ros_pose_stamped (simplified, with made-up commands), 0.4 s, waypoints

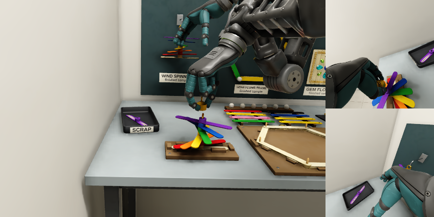R 466 -158 268, 29 26 -92, 67 -74 0, 96, tips 15 -12 123, 21 106 124, 4 106 125, -13 107 122. L 459 75 133, 0 -1 -100, -90 -43 0, 18, tips 16 -30 124, 23 -62 125, 6 -63 125, -10 -43 55. Camera 571 639 300, -3 -95 -31, -100 2 3
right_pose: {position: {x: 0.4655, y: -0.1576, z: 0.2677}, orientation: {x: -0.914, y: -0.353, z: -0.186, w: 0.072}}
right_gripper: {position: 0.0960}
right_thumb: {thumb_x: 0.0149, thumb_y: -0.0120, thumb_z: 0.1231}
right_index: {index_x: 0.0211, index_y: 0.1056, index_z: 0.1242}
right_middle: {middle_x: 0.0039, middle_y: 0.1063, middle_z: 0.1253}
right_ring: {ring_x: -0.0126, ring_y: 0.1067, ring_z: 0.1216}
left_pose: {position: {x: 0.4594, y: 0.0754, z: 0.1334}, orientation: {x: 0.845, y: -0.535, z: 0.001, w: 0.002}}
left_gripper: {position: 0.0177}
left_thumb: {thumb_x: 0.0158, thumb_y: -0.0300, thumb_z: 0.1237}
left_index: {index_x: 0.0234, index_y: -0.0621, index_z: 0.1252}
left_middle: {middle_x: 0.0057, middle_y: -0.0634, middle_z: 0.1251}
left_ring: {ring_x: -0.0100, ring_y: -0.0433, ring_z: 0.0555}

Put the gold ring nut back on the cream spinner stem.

right_pose: {position: {x: 0.4655, y: -0.1576, z: 0.2678}, orientation: {x: -0.914, y: -0.353, z: -0.186, w: 0.072}}
left_pose: {position: {x: 0.4517, y: 0.0736, z: 0.1301}, orientation: {x: 0.845, y: -0.535, z: -0.001, w: 0.004}}
left_gripper: {position: 0.0025}
left_thumb: {thumb_x: 0.0158, thumb_y: -0.0420, thumb_z: 0.1208}
left_index: {index_x: 0.0226, index_y: -0.0552, index_z: 0.1231}
left_middle: {middle_x: 0.0057, middle_y: -0.0583, middle_z: 0.1231}
left_ring: {ring_x: -0.0100, ring_y: -0.0434, ring_z: 0.0555}
